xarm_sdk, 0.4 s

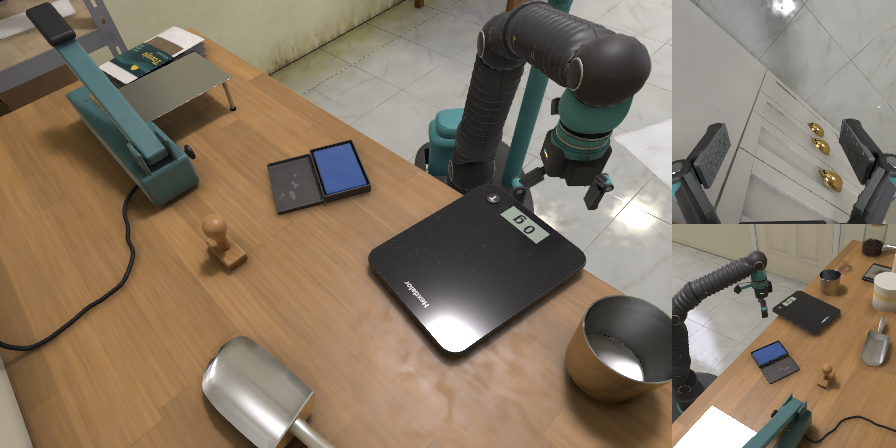R 489 25 837, 0 0 -100, 0 100 0, 96. Camera 955 -225 1376, -63 -12 -77, -6 99 -11
arm.set_servo_cartesian([488.8, 25.4, 836.5, -180.0, 0.0, 180.0])
arm.set_gripper_position(850)

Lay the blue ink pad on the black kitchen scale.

arm.set_servo_cartesian([489.1, 25.5, 866.0, -180.0, 0.0, 180.0])
